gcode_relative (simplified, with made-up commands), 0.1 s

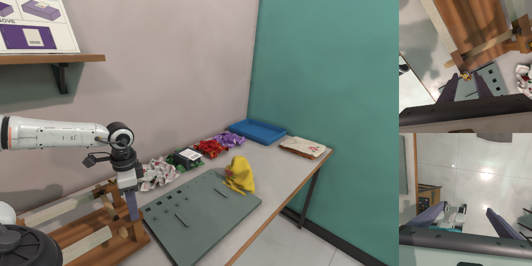R 416 -145 416, 0 0 -100, 0 -100 0, 128. L 262 534 152, 0 0 -100, 31 95 0, 44. Base. Head 49 24. Camera 131 69 612, 60 69 -41, 75 -66 0

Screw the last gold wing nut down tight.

T2 G91 G1 X0.0 Y0.0 Z0.0 A0.0 B0.0 C-0.2 S7.9
